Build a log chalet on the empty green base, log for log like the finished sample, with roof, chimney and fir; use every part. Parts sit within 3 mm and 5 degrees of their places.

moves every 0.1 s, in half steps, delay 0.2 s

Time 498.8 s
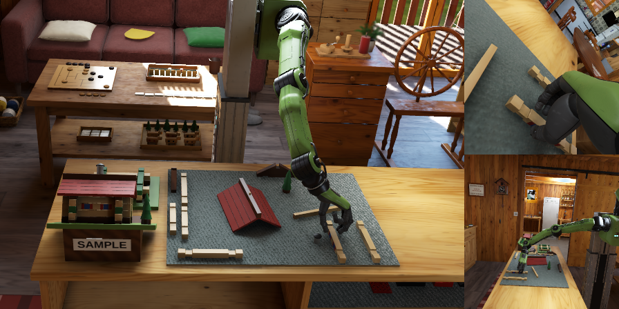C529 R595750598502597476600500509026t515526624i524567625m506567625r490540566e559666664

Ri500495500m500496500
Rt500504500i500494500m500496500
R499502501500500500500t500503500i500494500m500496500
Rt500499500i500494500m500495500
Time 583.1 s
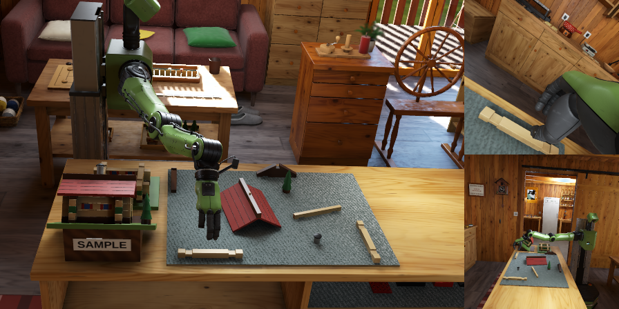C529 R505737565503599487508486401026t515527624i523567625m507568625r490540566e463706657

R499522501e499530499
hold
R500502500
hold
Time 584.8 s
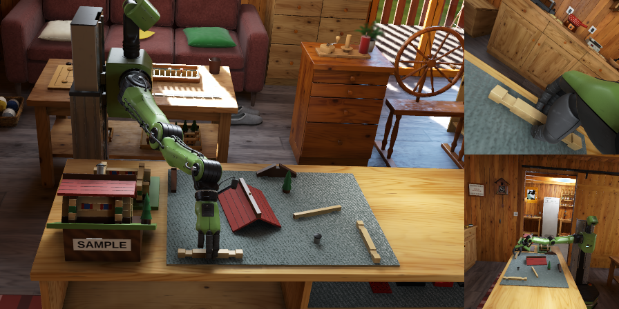C529 R506752565502599488509488401025t515527624i523567625m507568625r490540566e464715658

Rt500504500i500496500m500496500
Rt500504500i500495500m500496500
Rt501500500i500497500m500495500
Rt500503499i500499500m500499500
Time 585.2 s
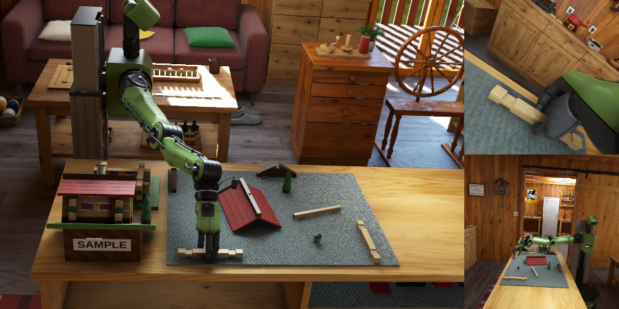C529 R506752565502599488509488401016t515531625i524562625m507563625r490540566e464715658

Rt501508498i499497499m500498499r500500499
Rt501514496i499495498m499496498r500500497
Rt501514496i499494498
R499496499t501514496i499493498m499494498r500500497
R499482499m500494497r500500497
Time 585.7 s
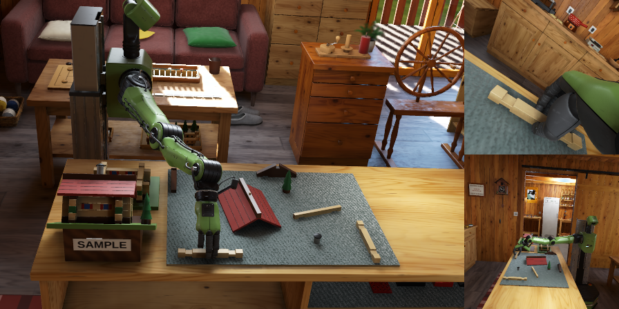C529 R506752565502599488509488401014t515532624i523561626m507561625r490540565e464715658

R500468500499500499500
R499464501497500497500r500500497
R500472500
R500486500r500501497
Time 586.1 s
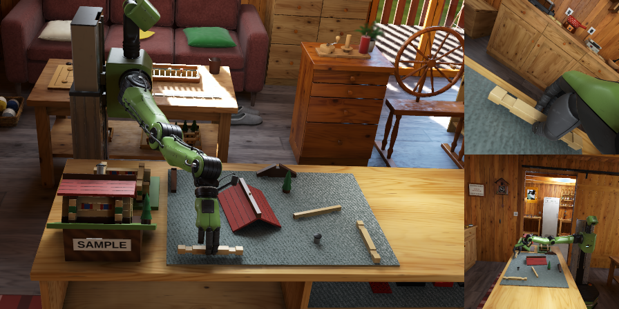C529 R505748565502599487509487401013t515533624i523561626m506561625r490540560e463715658

hold
hold
Rr500501499
R500494500
R500484500e500484500
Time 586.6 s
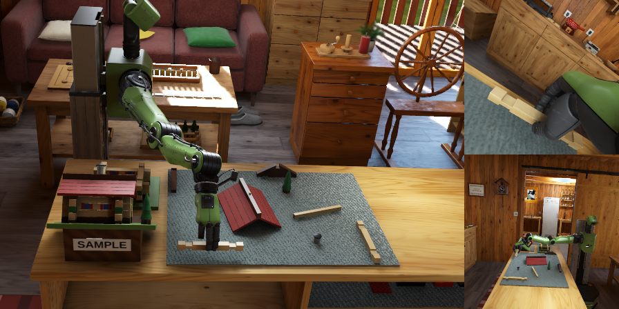C529 R505745565503599487509487401013t515533624i523561626m506561625r490541557e463715657

R500472500r500501499e500470500
R501462501e500460500
R501454501e500458500
R500444500e499454499
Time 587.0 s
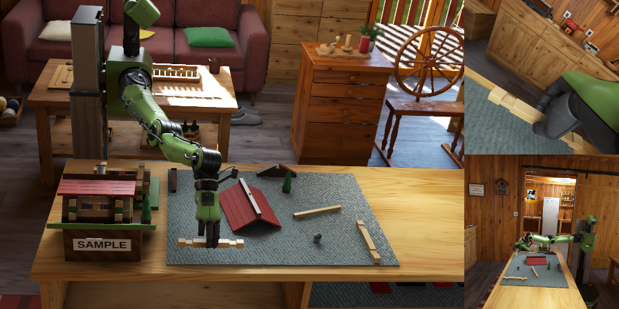C529 R505742565503599487509487401013t515533624i523561626m506561625r490542556e463711657

R500442500e499452499
R500446500e500454500
R500452500e500454500
R500456500e500454500
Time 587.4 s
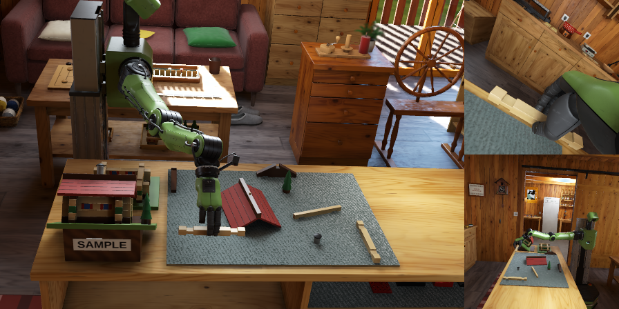C529 R505731565503599486509486401013t515533624i523561626m506561625r490543556e463702657

R500452500e500454500
R500452500e500454500
R500452500e500454500
R500452500e500454500
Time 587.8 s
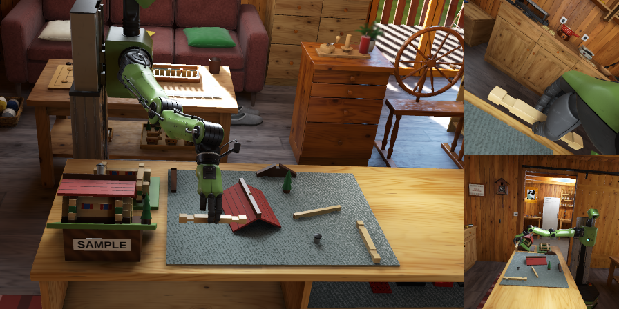C529 R505721565503599487509486401013t515533624i523561626m506561625r490543556e463692657

R501454499e500454500
R501454499e500454500
R500452500e500454500
R500450500e500454500
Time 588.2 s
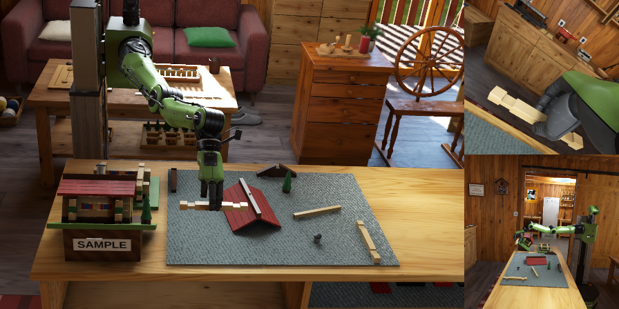C529 R505711565503599487509486401013t515533624i523561626m506561625r490543556e463682657

R500452500e500454500
R500456500e500454500
R500462500e501456501
R501472499e501464501
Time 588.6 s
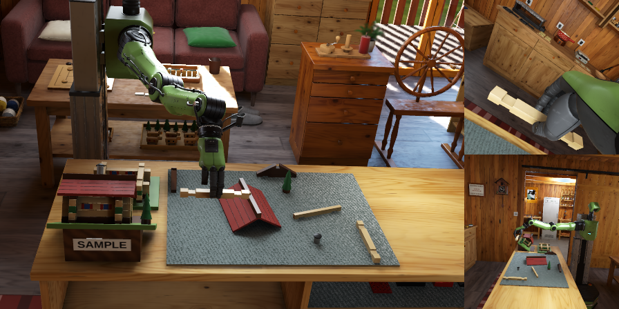C529 R505701565503599487509486401013t515533624i523561626m506561625r490543556e463672657

R500482500e501478501
hold
R501498501
hold
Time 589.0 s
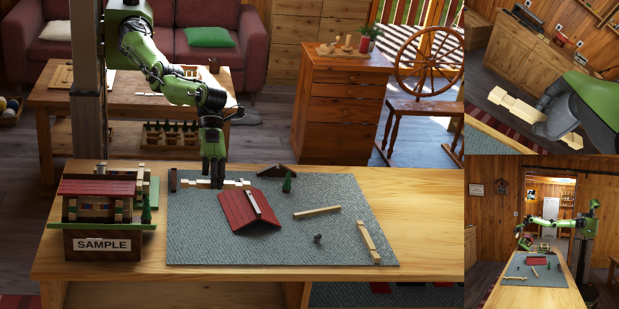C529 R505695565503599487509486401013t515533624i523561626m506561625r490543556e463664657

hold
hold
R500496500
R500490500e500490500
R500480500e500480500
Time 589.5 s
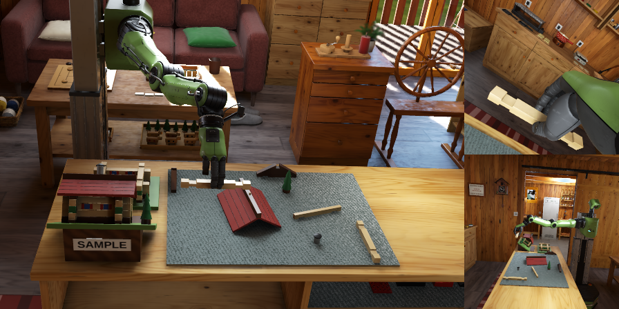C529 R506695565503599487509487401013t515533624i523561626m506561625r490543556e463664657

R499468501e500468500
R499460501e500462500
R500448500e499456499
R500440500e499452499
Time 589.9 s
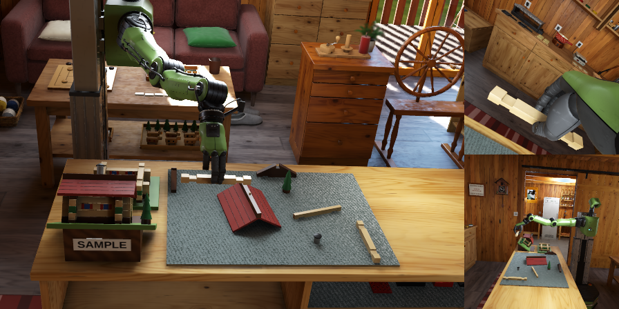C529 R506691565503599487509487401013t515533624i523561626m506561625r490543556e463661657

R500444500e499452499
R500452500e500454500
R500454500e500454500
R500452500e500454500
